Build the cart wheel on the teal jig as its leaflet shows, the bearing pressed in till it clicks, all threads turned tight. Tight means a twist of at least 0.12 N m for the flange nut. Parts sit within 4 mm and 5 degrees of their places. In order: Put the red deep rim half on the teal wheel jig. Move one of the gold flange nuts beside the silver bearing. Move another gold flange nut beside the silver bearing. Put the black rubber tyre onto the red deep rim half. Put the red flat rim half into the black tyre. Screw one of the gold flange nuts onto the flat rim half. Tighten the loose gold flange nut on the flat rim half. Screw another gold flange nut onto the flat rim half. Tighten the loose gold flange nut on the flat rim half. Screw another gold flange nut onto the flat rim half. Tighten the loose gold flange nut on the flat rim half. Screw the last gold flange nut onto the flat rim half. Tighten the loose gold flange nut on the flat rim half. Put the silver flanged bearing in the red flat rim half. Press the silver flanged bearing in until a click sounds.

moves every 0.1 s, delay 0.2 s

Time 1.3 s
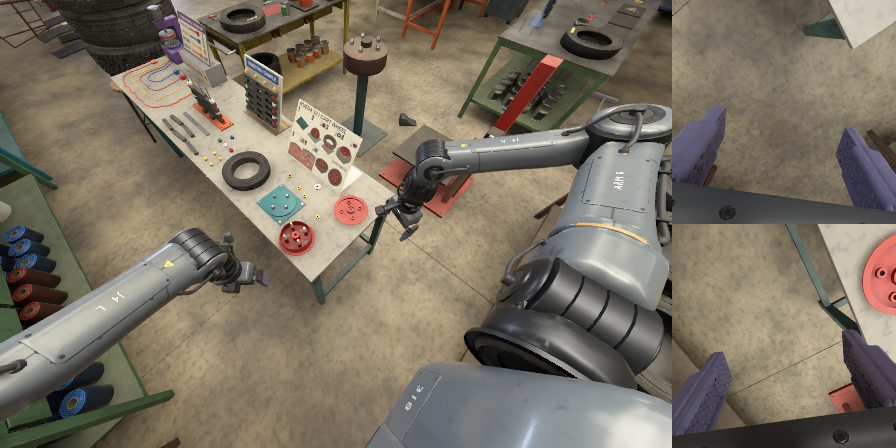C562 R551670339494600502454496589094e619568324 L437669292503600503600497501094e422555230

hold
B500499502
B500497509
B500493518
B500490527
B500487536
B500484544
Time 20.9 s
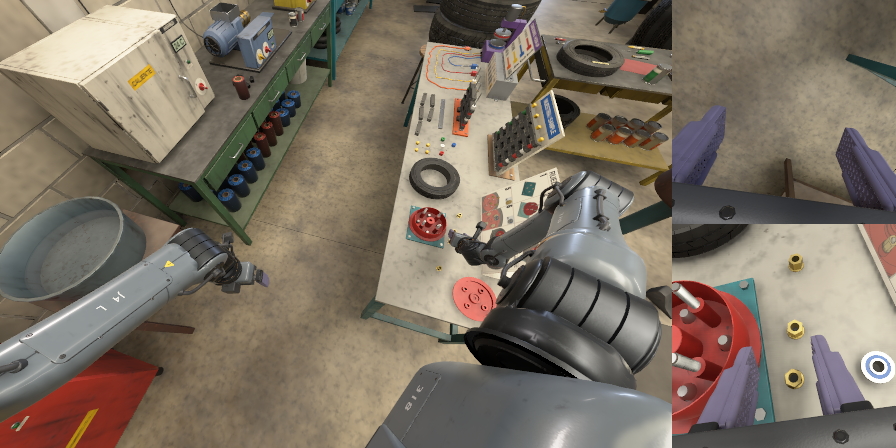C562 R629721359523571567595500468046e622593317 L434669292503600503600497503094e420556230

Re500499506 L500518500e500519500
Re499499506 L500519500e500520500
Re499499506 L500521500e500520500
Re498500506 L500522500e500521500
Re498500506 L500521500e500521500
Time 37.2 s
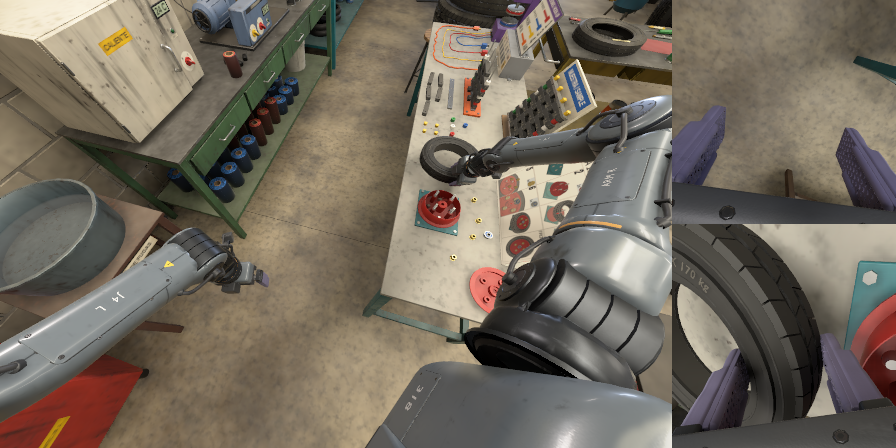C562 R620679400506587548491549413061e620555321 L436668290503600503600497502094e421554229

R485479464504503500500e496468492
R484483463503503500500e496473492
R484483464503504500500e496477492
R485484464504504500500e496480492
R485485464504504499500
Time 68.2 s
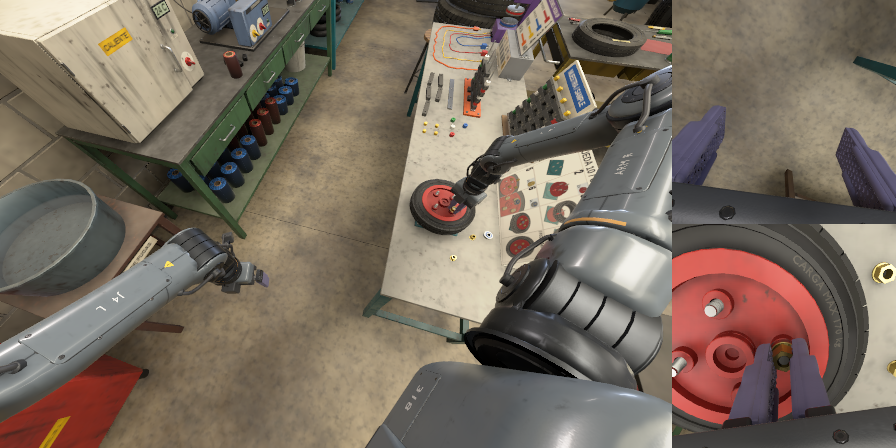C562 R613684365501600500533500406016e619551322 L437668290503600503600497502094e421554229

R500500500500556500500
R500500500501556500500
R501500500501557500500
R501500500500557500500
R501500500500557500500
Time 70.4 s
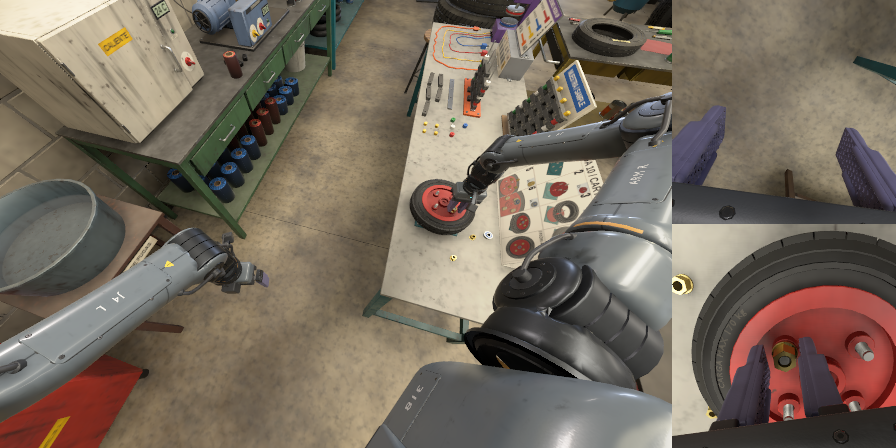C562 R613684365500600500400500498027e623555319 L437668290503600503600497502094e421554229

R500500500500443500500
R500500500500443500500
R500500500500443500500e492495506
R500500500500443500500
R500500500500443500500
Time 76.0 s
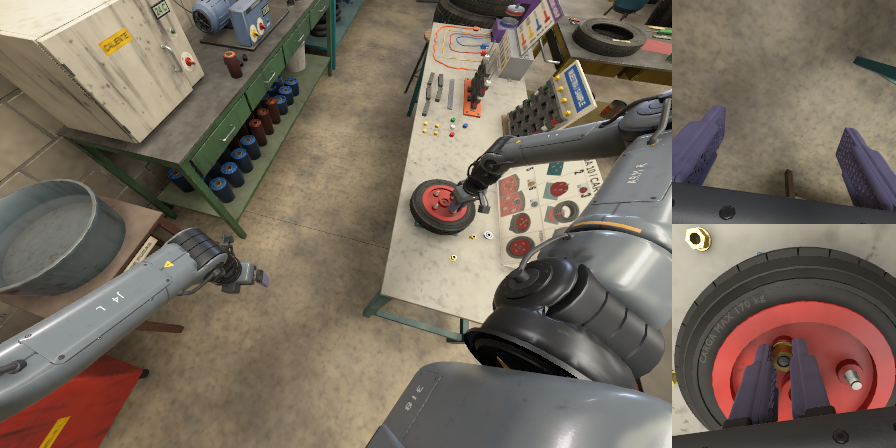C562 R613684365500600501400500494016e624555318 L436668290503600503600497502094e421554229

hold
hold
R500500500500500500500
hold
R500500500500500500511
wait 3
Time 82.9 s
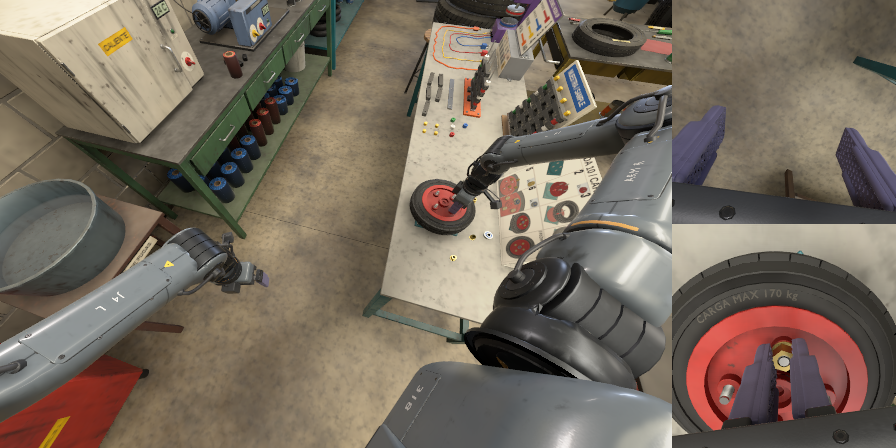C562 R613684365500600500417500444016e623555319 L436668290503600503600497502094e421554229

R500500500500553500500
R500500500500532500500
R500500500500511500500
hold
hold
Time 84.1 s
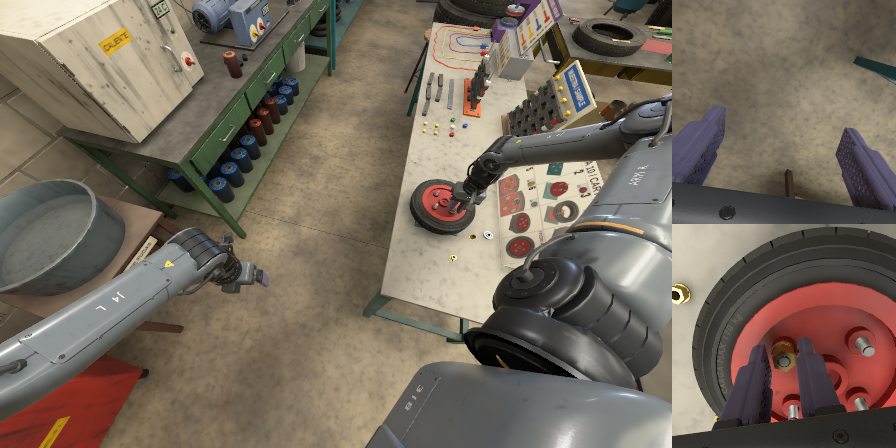C562 R613684365500600500403500524027e624556318 L437668290503600503600497502094e421554229

R500500500500476500500
R500500500500454500500
R501500500500444500500
R500499500500443500500
R500499500500443500500
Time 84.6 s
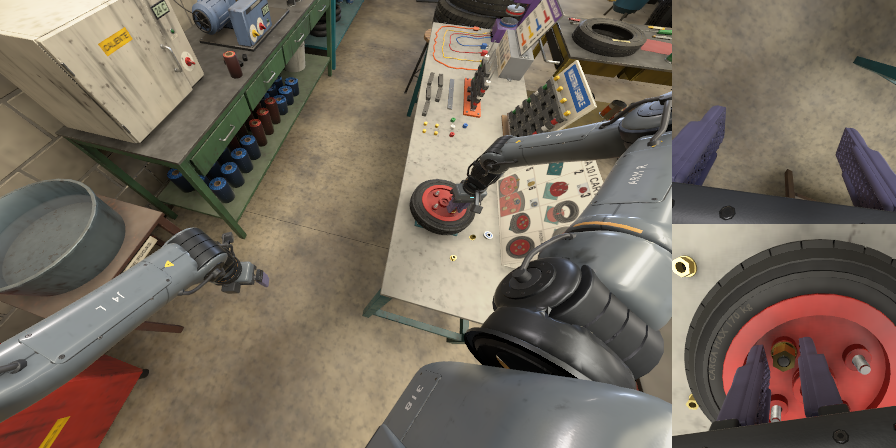C562 R613684365500600500403500477027e623555319 L437668290503600503600497502094e421554229

R500500500500443500500e493494505
R500500500500443500500
R500500500500444500500
R500500501500443500500
R500500500500443500500
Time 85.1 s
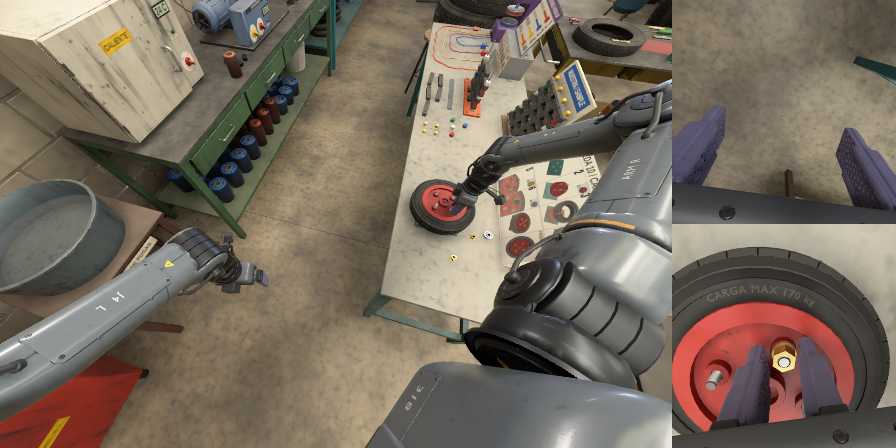C562 R613684365500600500476500403027e620552321 L436668290503600503600497502094e421554229

R500500500500443500500
R500500500500443500500
R500500500500444500500
R500499500500443500500
R500500500500443500500
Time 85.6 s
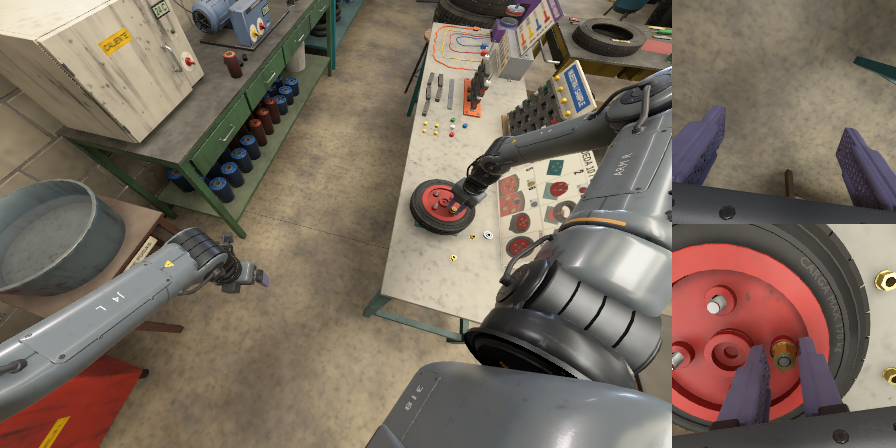C562 R614684365500600500575500434027e616550324 L437668290503600503600497502094e421554229

R500500500500443501500e487495508
R500500500500443501500
R500500500500443500500
R499499500501444500500
R500500500500444500500
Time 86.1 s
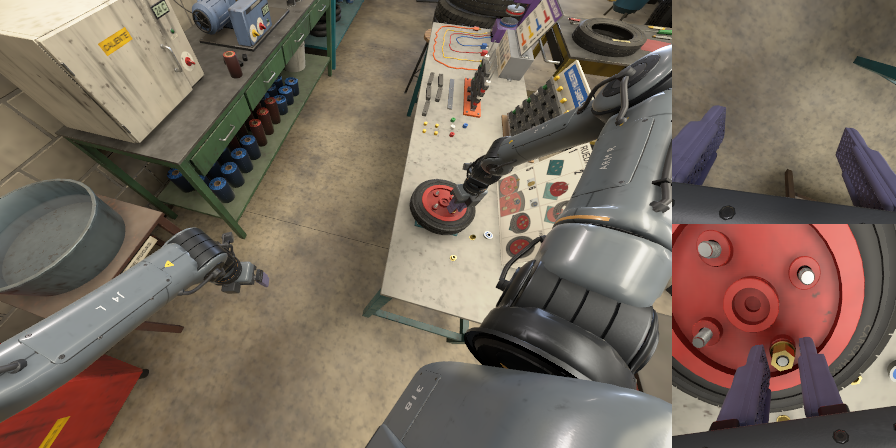C562 R614684365500600500593500536027e609547328 L437668290503600503600497502094e421554229

R500500500500443500500e480496510
R500500500500443500500
R500500500500443501500
R500500500500447501500
R501499500500468500500
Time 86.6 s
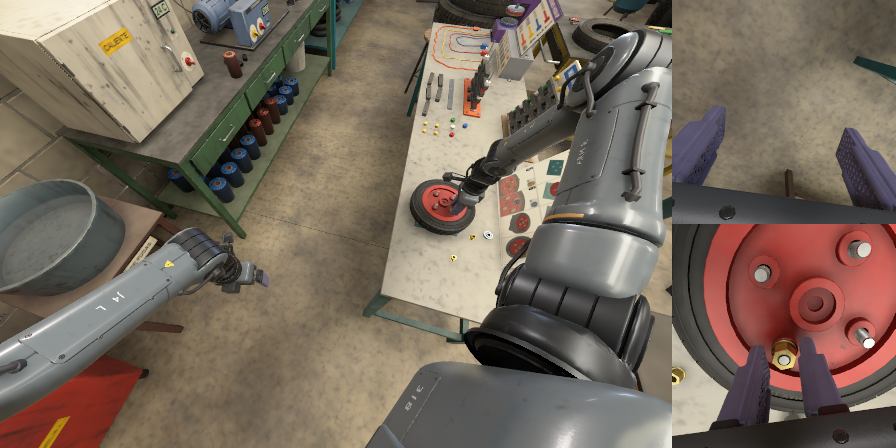C562 R613684365500600500511500599027e599546333 L436668290503600503600497502094e421554229

R500500500500489500500
R500500500
hold
R500500500500501500473
hold
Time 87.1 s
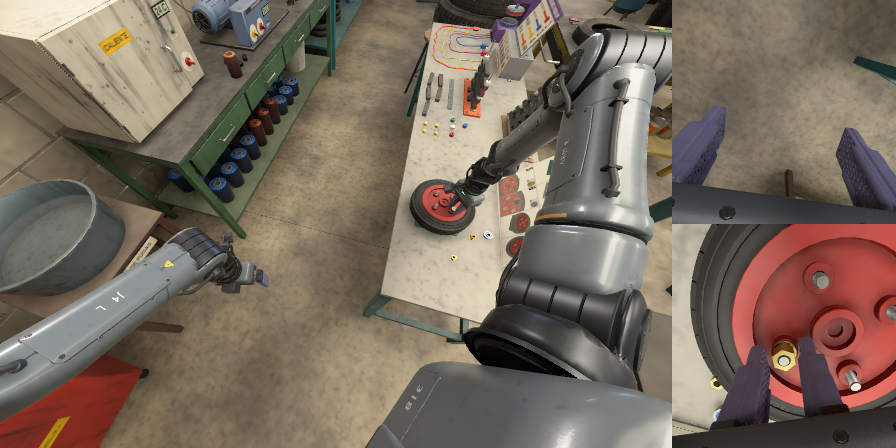C562 R613684365500600500471500596027e596546334 L437668290503600503600497502094e421554229

hold
hold
hold
hold
R500500500500504500500
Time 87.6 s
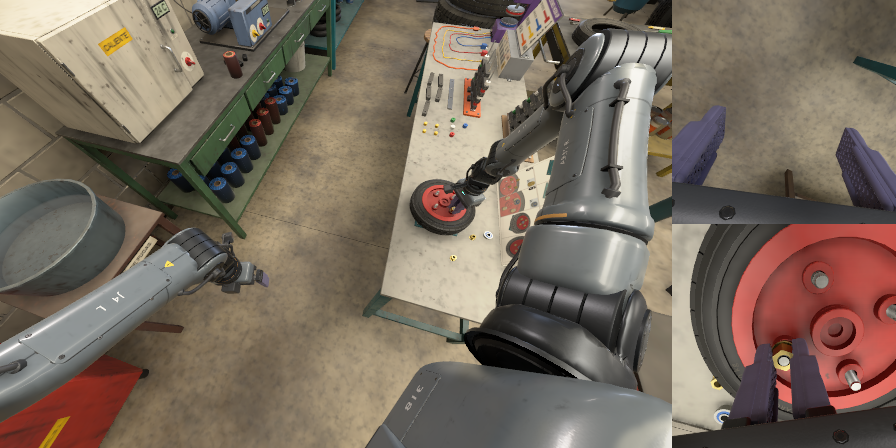C562 R613684365500600500472500596016e596546334 L437668290503600503600497502094e421554229

R501500500500524500500
R501500500500545500500
R501500500500555500500e517500492
R500500500500557500500
R501500500500557500500
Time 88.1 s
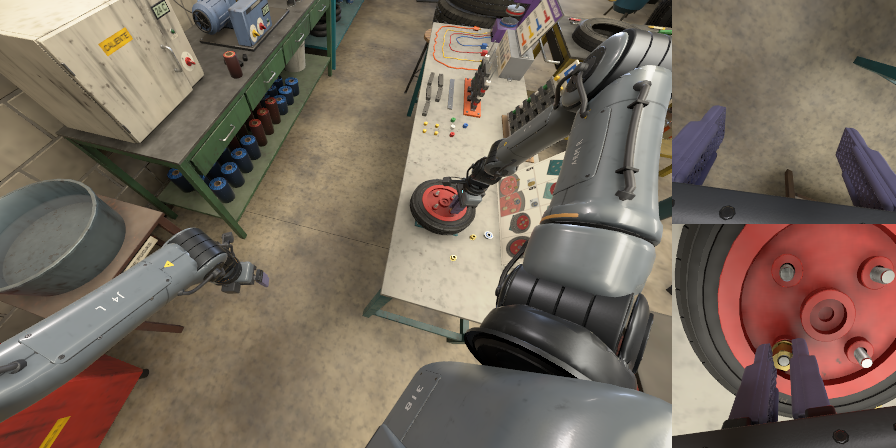C562 R613684365500600500529500596016e602546331 L437668290503600503600497502094e421554229

R501500500500557500500
R501500500500557500500
R501500500500556500500
R501500500500556500500
R500500500500557500500
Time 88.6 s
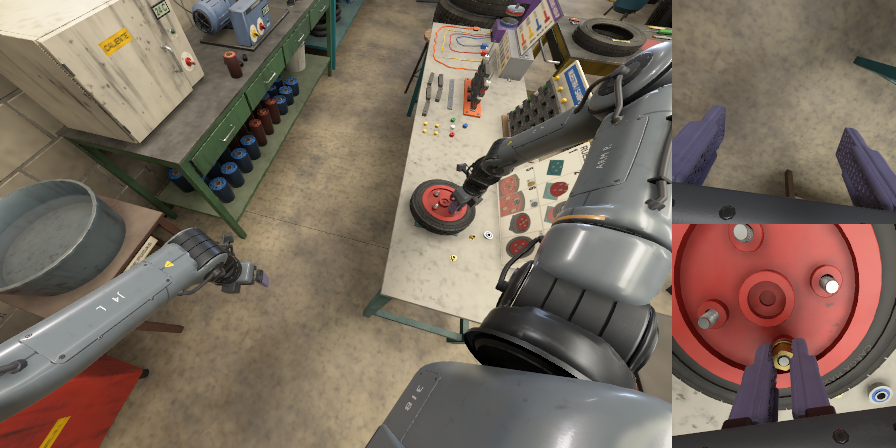C562 R613684365500600500598500519016e612548326 L436668290503600503600497502094e421554229

R500500500500557500500
R500500500500557500500
R501500500500556500500
R501500500500556500500
R500500500500557500500
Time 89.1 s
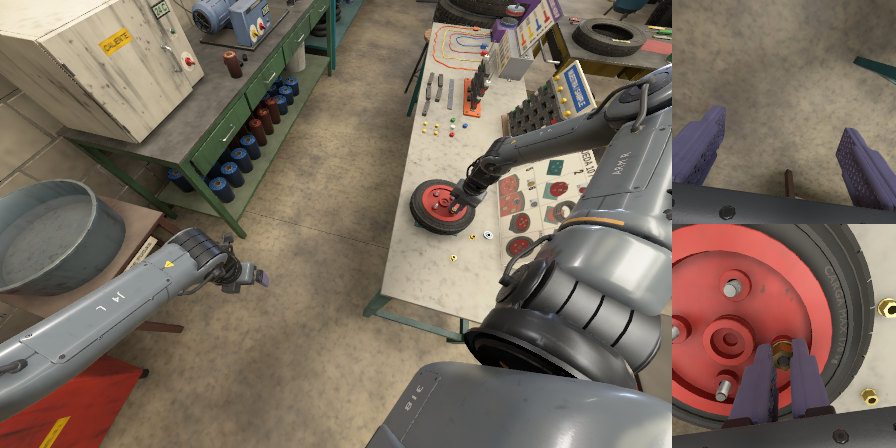C562 R613684365500600500562500422016e618551323 L436668290503600503600497502094e421554229

R500500500500557500500
R500500500500557500500
R500500500500557500500
R500500500500557500500
R500500500500557500500
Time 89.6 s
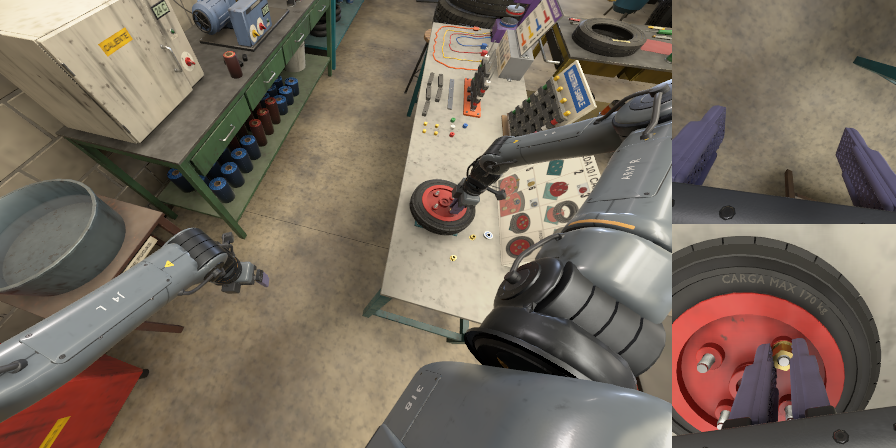C562 R613685365500600500459500409016e621554320 L436668290503600503600497502094e421554229

R500500500500557500500
R500500500500553500500
R500500500500534501500
hold
R501500500500503500500
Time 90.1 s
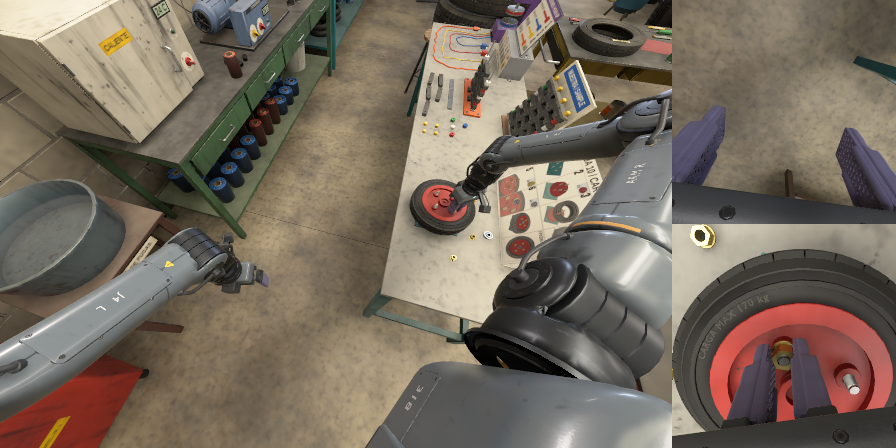C562 R613685365500600500403500476018e623555319 L436668290503600503600497502094e421554229

hold
R501500500500502500512
hold
hold
hold
R499499501500500500500
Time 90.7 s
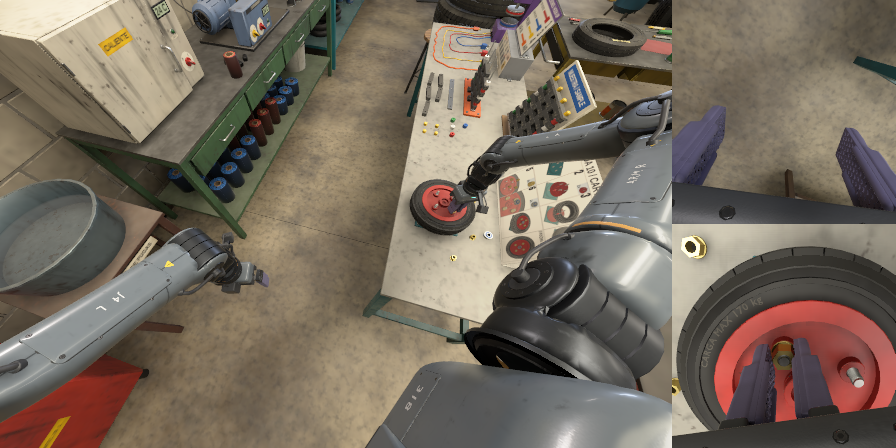C562 R614685365500600500402500479030e623555319 L437668290503600503600497502094e421554229

R499495500
R500491500500499500500
R504487503502492500500
R507485506504482500500
R512490508506470500500
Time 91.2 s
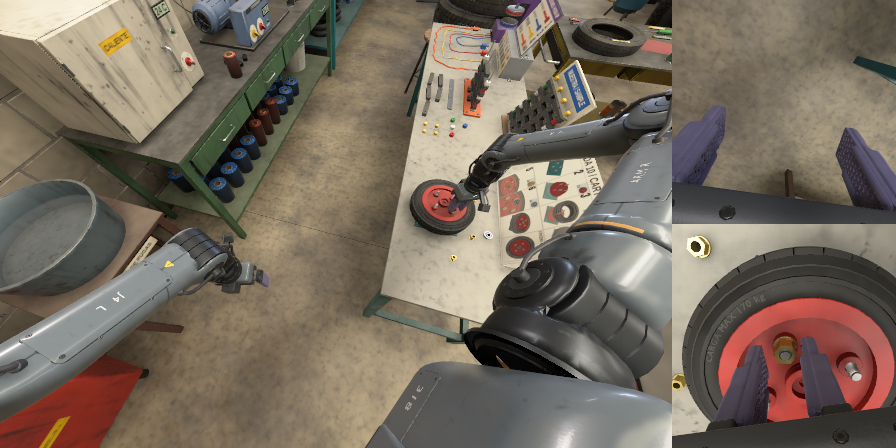C562 R614681365500600501403500474030e623552318 L436668290503600503600497502094e421554229

R516496511508459500500
R518499513509454499500
R519499514510452497500e494493503
R519499514511452495500
R519499514512453493500
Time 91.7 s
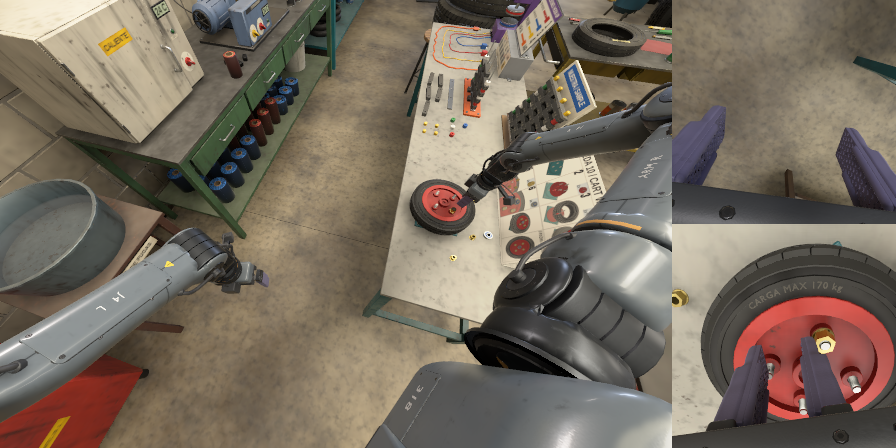C562 R623678372496599514448510415030e622546318 L437668290503600503600497502094e421554229

R519499514512453492500
R519500514512453490500
R519500514513454489500
R519501513513454487500
R519506513514455485500
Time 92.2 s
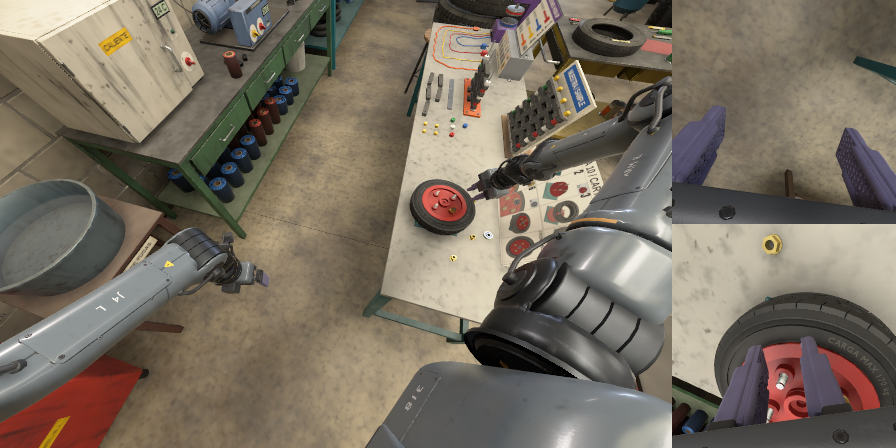C562 R633678379491595531536532412030e620548320 L436668290503600503600497502094e421554229

R519510514514456484500
R519514513514456483500
R519517513515457481500
R518518513515459480500
R517516512515463481500
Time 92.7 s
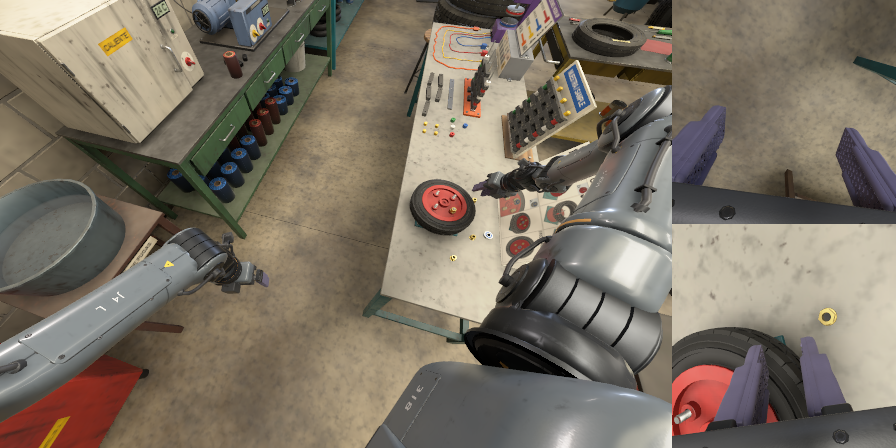C562 R644684387487588546595524481030e622562321 L437668290503600503600497502094e421554229

R513511509511473485500
R508508505507483490500
R504504503504492495500
hold
hold
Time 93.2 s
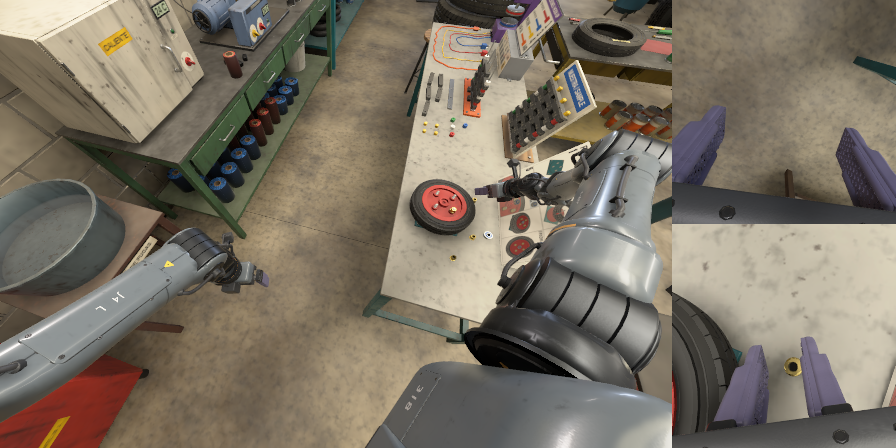C562 R650689391484582555596500527030e624575319 L436668290503600503600497502094e421554229

R500499501500500500500
hold
R500501500
R500505500500499500500
R499511500500497500500
R499519500500495500500
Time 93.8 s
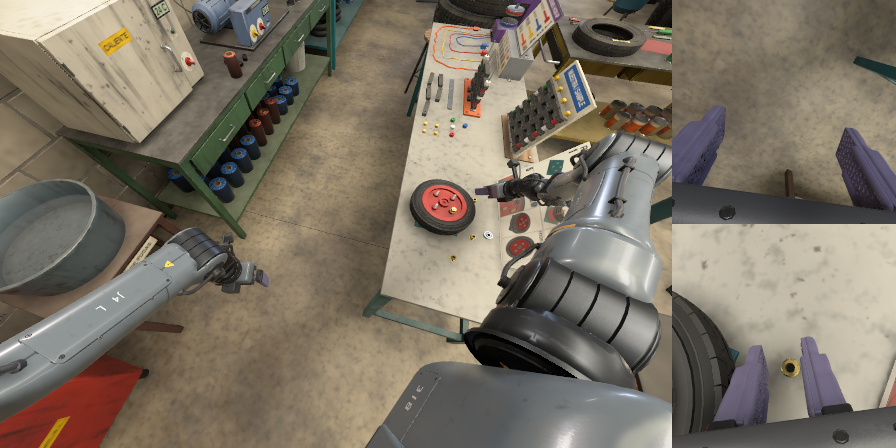C562 R650690391484582555596500528030e624576319 L437668290503600503600497502094e421554229

R500524500500495500500
R500522499500497500500
R500516500
R500510501501499500500
R500506500
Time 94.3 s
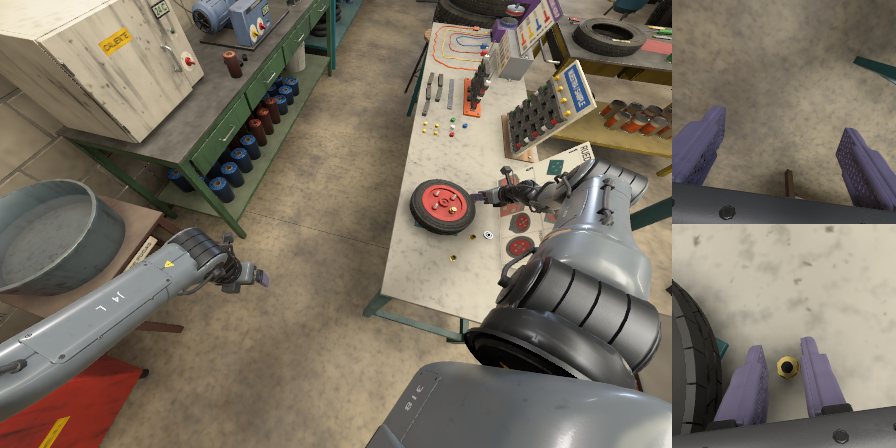C562 R650700391480582553594500535030e624591315 L436668290503600503600497502094e421554229

R500503499500500500500
hold
hold
hold
R500500500500500500470
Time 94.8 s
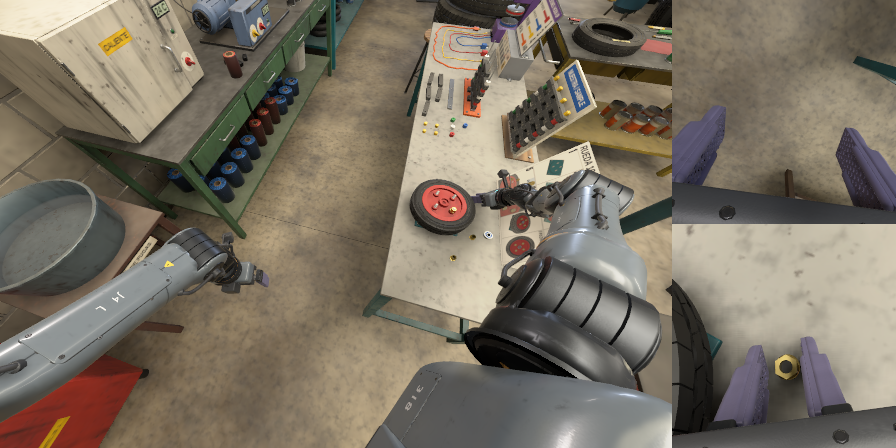C562 R650702391480582554594500535030e624593314 L437668290503600503600497502094e421554229

hold
hold
hold
hold
hold
R500499500
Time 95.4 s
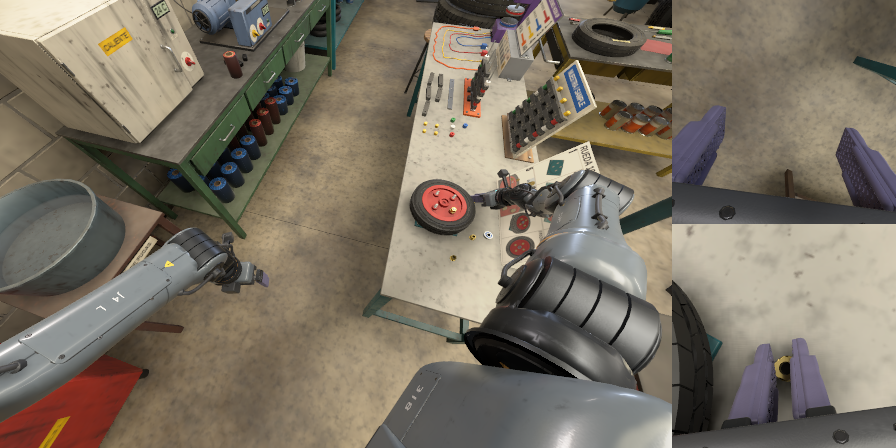C562 R650702391480582554594500535016e624593314 L437668290503600503600497502094e421554229

R500497500
R500493500
R498484500500502500500
R495475500500503500500
R492467501500505500500
R488462500499508500500
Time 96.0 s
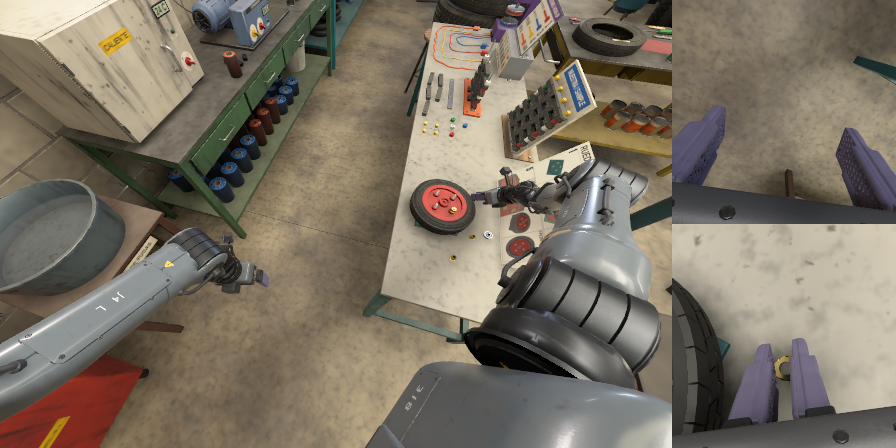C562 R649695391482582555595500533016e625582317 L437668290503600503600497502094e421554229

R482463499499512501500
R476469500500515501500
R469479499500520500500
R462487497499525500500
R457493496499527500500
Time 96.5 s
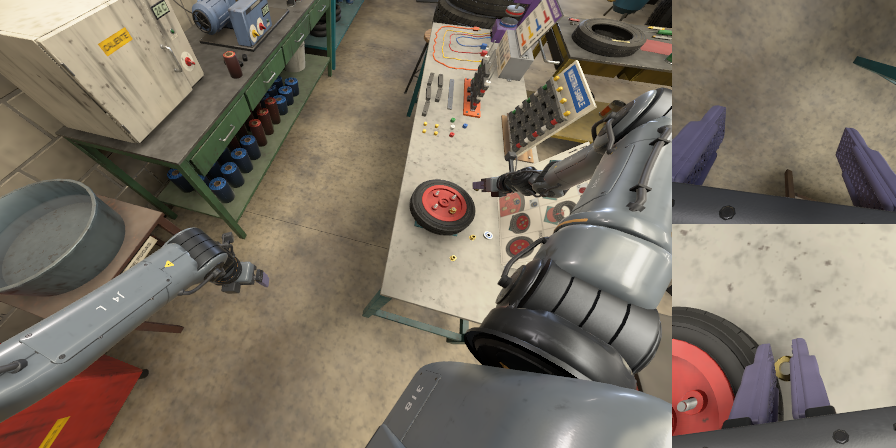C562 R637678391496582558600500507016e619554322 L437668290503600503600497502094e421554229

R457497496499528500500
R459500496500527500500
R461502497500526499500
R464504497500524500500
R469505497500521500500
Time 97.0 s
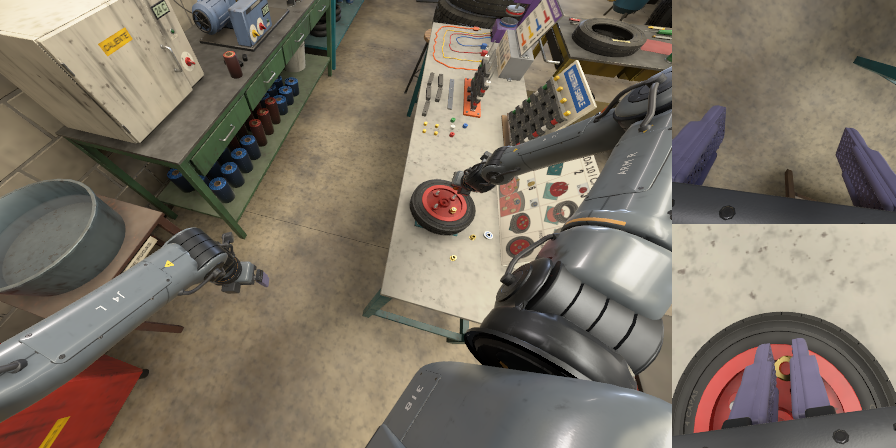C562 R615676388525582552590500457016e619552322 L437668290503600503600497502094e421554229

R478505497499515500500
R486504498499509500500
R494502500500505500500
R498501500
hold
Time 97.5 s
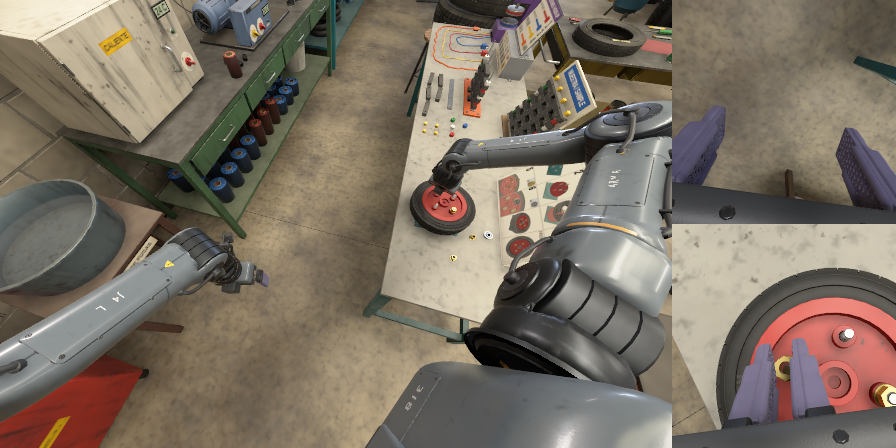C562 R604678387536582544577500436016e620566323 L437668290503600503600497502094e421554229

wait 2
R501501499
R501503499
R501506499
R500508499
R500507500
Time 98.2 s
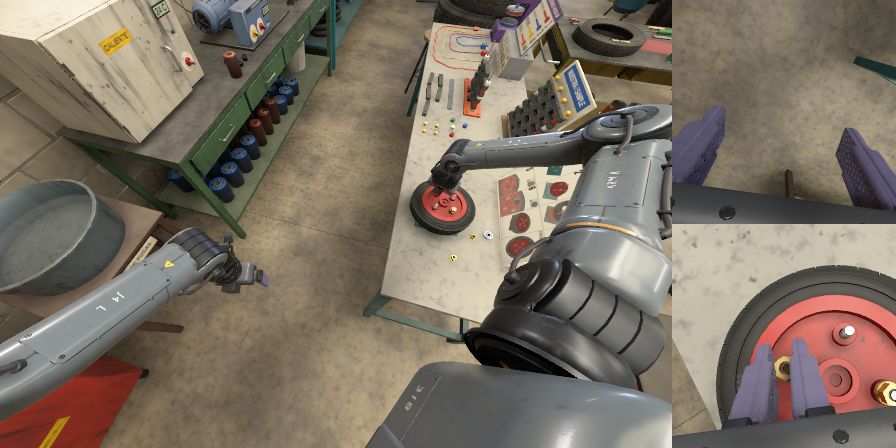C562 R604679387536582544577500436016e620567323 L437668290503600503600497502094e421554229

R500506500
R500504500
R500502500
hold
hold
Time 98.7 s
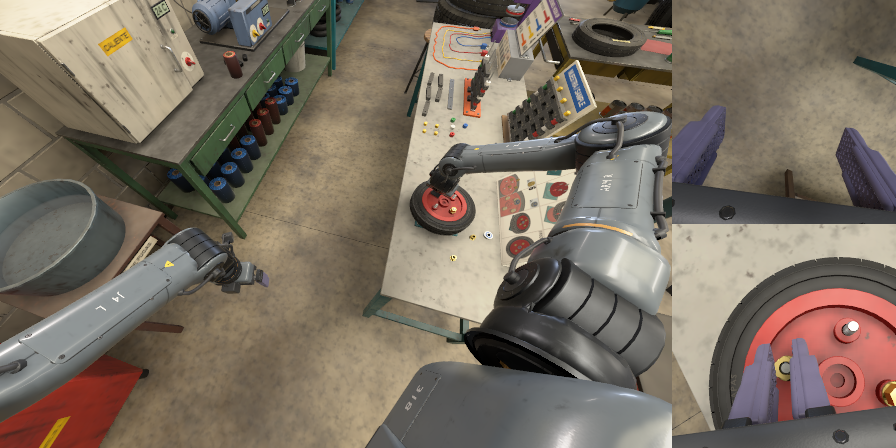C562 R604682387536582544577500436016e620569323 L437668290503600503600497502094e421554229

R500501500500500500511
hold
hold
hold
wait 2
R500500500499498501500
